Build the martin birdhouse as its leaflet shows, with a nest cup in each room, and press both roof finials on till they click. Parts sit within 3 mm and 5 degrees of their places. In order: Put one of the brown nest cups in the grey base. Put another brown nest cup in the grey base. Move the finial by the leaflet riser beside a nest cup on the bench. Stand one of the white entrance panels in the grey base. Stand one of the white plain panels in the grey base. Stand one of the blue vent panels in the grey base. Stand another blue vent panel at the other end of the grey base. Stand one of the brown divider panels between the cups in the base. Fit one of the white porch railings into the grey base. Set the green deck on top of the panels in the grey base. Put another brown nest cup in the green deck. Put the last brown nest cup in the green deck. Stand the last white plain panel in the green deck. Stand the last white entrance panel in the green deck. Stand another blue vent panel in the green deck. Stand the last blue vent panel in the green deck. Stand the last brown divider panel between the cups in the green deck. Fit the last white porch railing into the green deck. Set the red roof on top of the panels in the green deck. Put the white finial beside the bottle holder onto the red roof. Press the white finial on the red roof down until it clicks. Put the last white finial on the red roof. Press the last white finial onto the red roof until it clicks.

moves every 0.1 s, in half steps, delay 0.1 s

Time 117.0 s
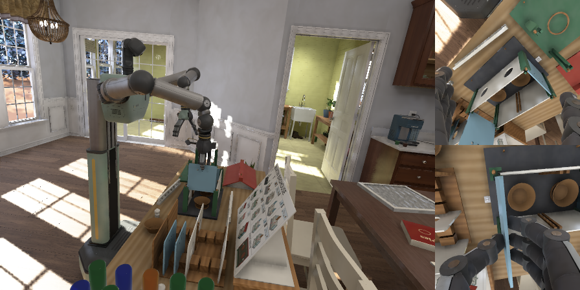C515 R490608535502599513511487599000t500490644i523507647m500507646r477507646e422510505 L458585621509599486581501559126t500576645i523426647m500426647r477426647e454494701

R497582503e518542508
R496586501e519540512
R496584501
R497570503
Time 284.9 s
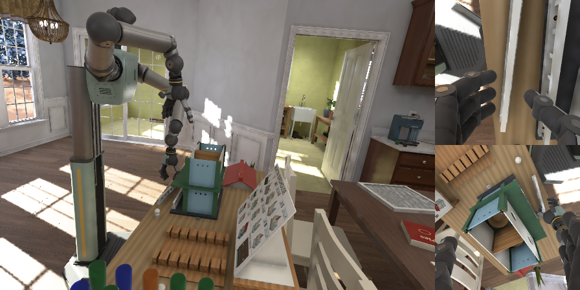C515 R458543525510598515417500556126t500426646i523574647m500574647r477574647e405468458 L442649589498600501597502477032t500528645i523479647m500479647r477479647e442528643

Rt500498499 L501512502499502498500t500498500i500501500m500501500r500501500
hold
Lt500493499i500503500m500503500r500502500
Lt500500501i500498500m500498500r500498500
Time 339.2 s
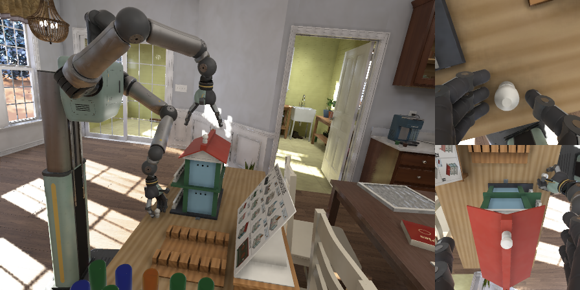C515 R487544513500598519400500502126t500424645i523573647m500574647r477574647e431465450 L438668526519598492457501410038t500528645i523473646m500473646r477473646e434552590

Lt500488500i500511500m500511500r500511500
Lt500488500i500512500m500511500r500511500
Lt500498499i500501500m500501500r500501500
Lt500495498i500502499m500502499r500501499
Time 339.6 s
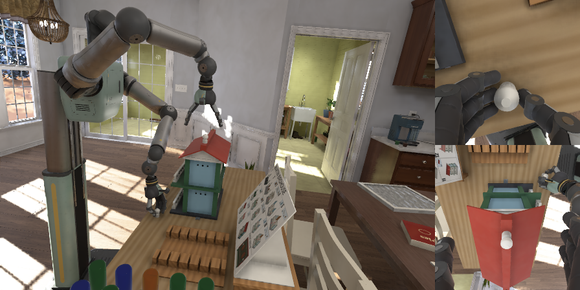C515 R487544513500598519400500502126t500424645i523573647m500574647r477574647e431465450 L438668526519598492457501410019t500518645i523485647m500482647r477484646e434552590

Lt500491496i500503499m500505498r500502499
Lt500486494i500506498m500508497r500506498
Lt500488495m500509497
Lt500489496i500504499m500511497r500505499
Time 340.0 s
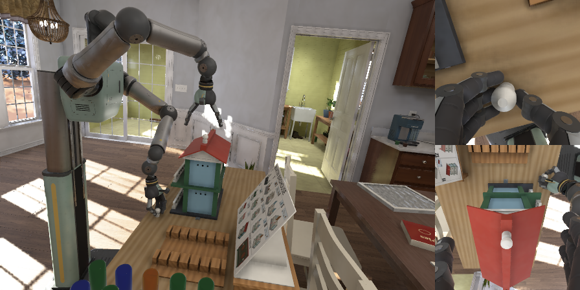C515 R487544513500598519400500502126t500424645i523573647m500574647r477574647e431465450 L438668526519598492457501410015t500513643i523488645m500480647r477487645e434552590

Lt500492497m500513496
hold
Li500502500m500514496
L499494503m500514496r500501500
L499472503500498500500
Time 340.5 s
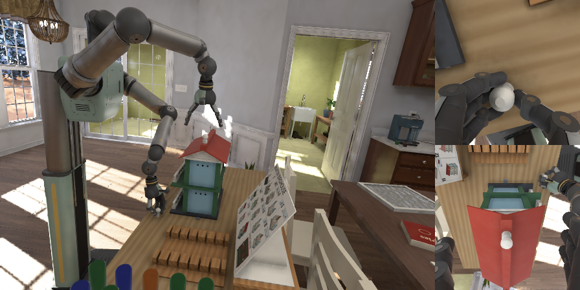C515 R487544513500598519400500502126t500424645i523573647m500574647r477574647e431465450 L438668526519598492457501410015t500513643i523491645m500480647r477490644e434552590

L496444508
L489424529500496500500
L481414554502492499500
L478412574503490501500
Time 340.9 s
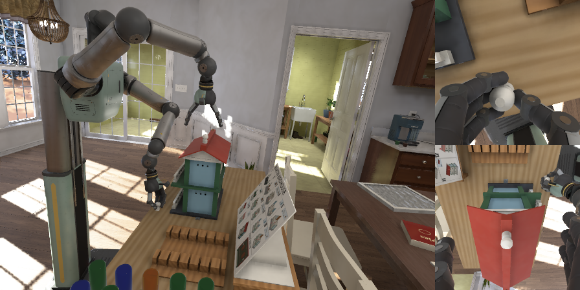C515 R487544512500598519400500502126t500424645i523573647m500574647r477574647e431465450 L436655530520598492459501409014t500513643i523492644m500481647r477490644e438544597

L480414586503488501500t500491497m500514495
L485416593503486501500
L488416596503484503500
L495418596503484503500
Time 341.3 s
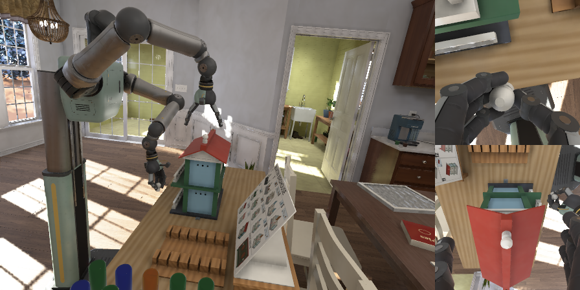C515 R487544513500598519400500502126t500424645i523573647m500574647r477574647e431465450 L433637548520598495468502405013t500513643i523492644m500482647r477490644e441532614

L499418596504484500500i500501499m500514495r500501499e497428580
L507418593504482500500e495402568
L515416593505482502500e487398575
L522414590505482502500e471412583
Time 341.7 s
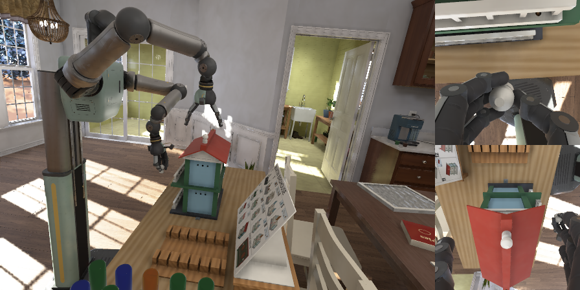C515 R487544513500598519400500502126t500424645i523573647m500574647r477574647e431465450 L434618568520598500480504402013t500512643i523493644m500482646r477491644e440513631

L530416587504482500500e461410578
L539416584504482500500e452402577
L545416577503482501500e444420569
L555416574504482500500
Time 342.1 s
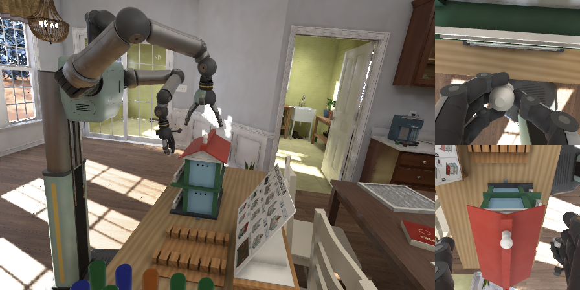C515 R487544513500598519400500502126t500424645i523573647m500574647r477574647e431465450 L441600586519598504493506400013t500513644i523493644m500482646r477492643e429494648

L561418567504482500500e449438542
L571418561504482499500e455434523
L578422555504482499500e466448512
L584424548504482499500e478446493
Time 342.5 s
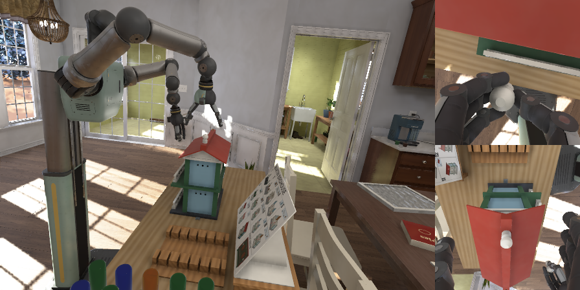C515 R487544513500598519400500502126t500424645i523573647m500574647r477574647e431465450 L455583600518598509507507401014t500513644i523493644m500481647r477492643e419481656

L588428542504484499500e490448478
L597430533506486498500e505460466
L601434525504486499500e520476456
L603442520504486499500e530484448
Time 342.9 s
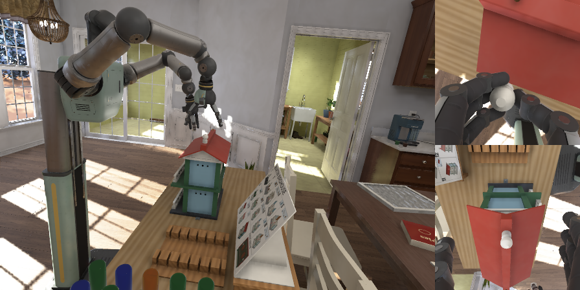C515 R487544513500598519400500502126t500424645i523573647m500574647r477574647e431465450 L476567609518598513518509402015t500513644i523493643m500480647r477492643e419472650

L601452514503488497500e537490439
L585468505503492497500t500492498m500515495r500500501
L562486501501494497500
L532508499
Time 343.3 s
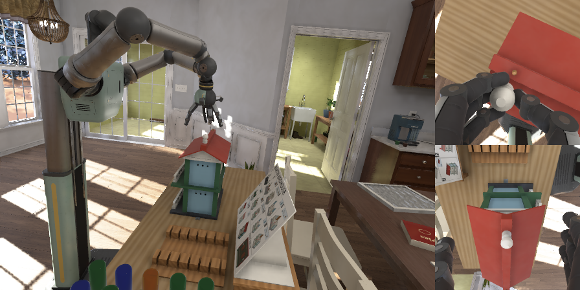C515 R488544513500598519400500502126t500424645i523573647m500574647r477574647e431465450 L496559611517597515526510404015t500513644i523493644m500481647r477491644e425471638

L509524501
L498520501
hold
L496500500
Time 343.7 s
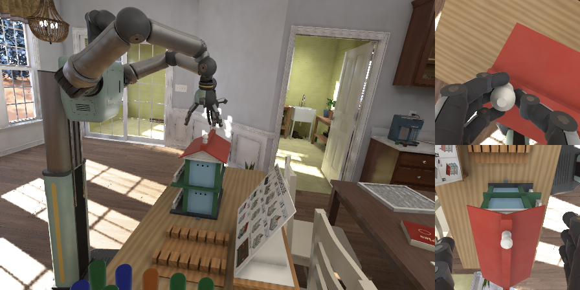C515 R487544513500598519400500502126t500424645i523573647m500574647r477574647e431465450 L499562611517597516527510404015t500513645i523493644m500480647r477491644e427473638

hold
hold
L494502496
L492504495501500502500
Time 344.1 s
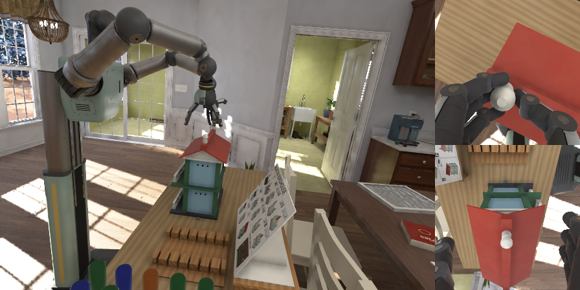C515 R487544513500598519400500502126t500424645i523573647m500574647r477574647e431465450 L499562611518597516527510404015t500513645i523493644m500480647r477491644e427473638

L492504495501502504500
L493506494
L495510498499500503500
L496510500
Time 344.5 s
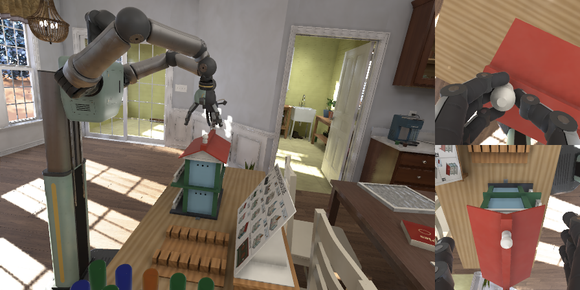C515 R487544513500598519400500502126t500424645i523573647m500574647r477574647e431465450 L498564610516597516526511404015t500513645i523493644m500480647r477491644e428474637

L496508501
L496498501
L498498501
hold
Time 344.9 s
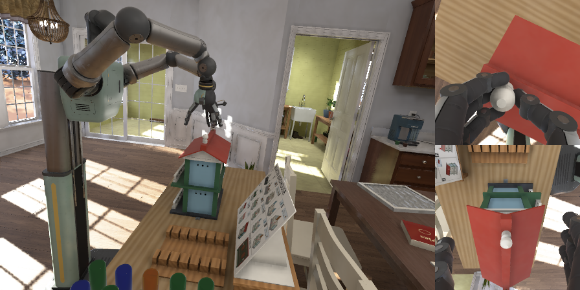C515 R487544513500598519400500502126t500424645i523573647m500574647r477574647e431465450 L498565610515598515526511404015t500513645i523493644m500480647r477491644e428474637

hold
hold
hold
L497494499
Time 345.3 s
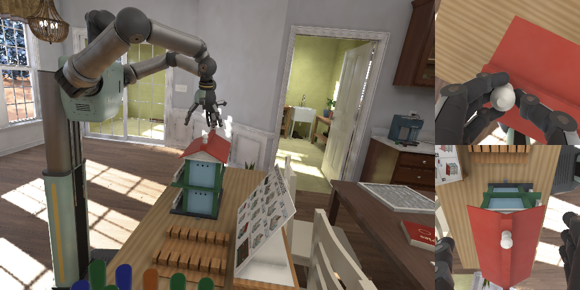C515 R487544513500598519400500502126t500424645i523573647m500574647r477574647e431465450 L498565610515598515526511404015t500513645i523493644m500480647r477491644e428474637

L497490499
L498490501m500516494
hold
hold
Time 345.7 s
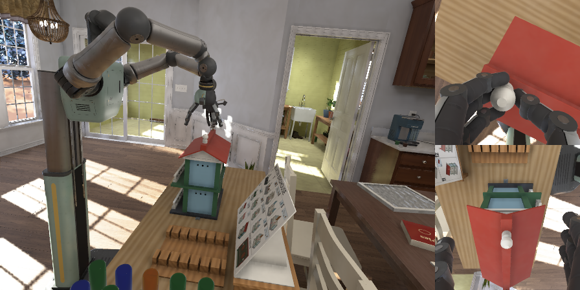C515 R487544513500598519400500502126t500424645i523573647m500574647r477574647e431465450 L498563610515598515526511404015t500513645i523493644m500481647r477491644e428473637

hold
L496500500
L496506501
L496510501501500502500
L496510501
